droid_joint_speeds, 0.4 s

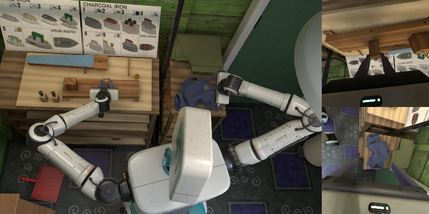R joints -4 129 18 133 -71 62 -21, 387 -301 273, 34 -6 -94, 90 -29 34, 128. L joints 97 42 -119 107 -150 45 -94, 622 156 124, 75 -17 -64, 23 97 0, 39. Torso joints 370. Base. Camera -101 211 1425, 37 -20 -91, -26 -96 11

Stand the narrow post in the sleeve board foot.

[0.00, 0.00, 0.00, 0.00, 0.00, 0.00, 0.00, 0.00, 0.00, 0.00, 0.00, 0.00, -0.01, 0.00, 0.00, 0.58, 0.000, 0.000, 0.000, 0.000]
